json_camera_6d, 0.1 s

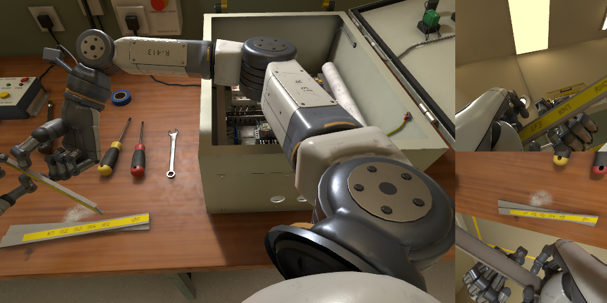R -305 39 376, -48 69 -53, 1 62 79, 11, tips 17 28 107, 18 64 108, 6 45 63, -10 43 56, -22 42 51. L -326 18 388, 50 -68 54, 1 62 78, 23, tips 16 -21 106, 16 -73 107, 6 -43 74, -10 -40 66, -21 -39 60. Camera 1281, 0 -62 -79
{"right": {"position": [-0.305, 0.039, 0.376], "rotation": [-0.875, -0.375, 0.307, 0.012, 0.616, 0.788], "gripper": 0.011, "thumb": [0.017, 0.028, 0.107], "index": [0.018, 0.064, 0.108], "middle": [0.006, 0.045, 0.063], "ring": [-0.010, 0.043, 0.056], "little": [-0.022, 0.042, 0.051]}, "left": {"position": [-0.326, 0.018, 0.388], "rotation": [0.868, 0.385, -0.314, 0.007, 0.623, 0.782], "gripper": 0.023, "thumb": [0.016, -0.021, 0.106], "index": [0.016, -0.073, 0.107], "middle": [0.006, -0.043, 0.074], "ring": [-0.010, -0.040, 0.066], "little": [-0.021, -0.039, 0.060]}}

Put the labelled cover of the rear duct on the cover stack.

{"right": {"position": [-0.305, 0.039, 0.376], "rotation": [-0.875, -0.376, 0.307, 0.012, 0.616, 0.788], "gripper": 0.000, "thumb": [0.017, 0.035, 0.103], "index": [0.020, 0.055, 0.103], "middle": [0.006, 0.045, 0.063], "ring": [-0.010, 0.043, 0.056], "little": [-0.021, 0.041, 0.052]}, "left": {"position": [-0.324, 0.016, 0.390], "rotation": [0.868, 0.385, -0.313, 0.006, 0.623, 0.782], "gripper": 0.023, "thumb": [0.016, -0.020, 0.107], "index": [0.016, -0.074, 0.107], "middle": [0.006, -0.043, 0.074], "ring": [-0.010, -0.040, 0.066], "little": [-0.021, -0.040, 0.060]}}
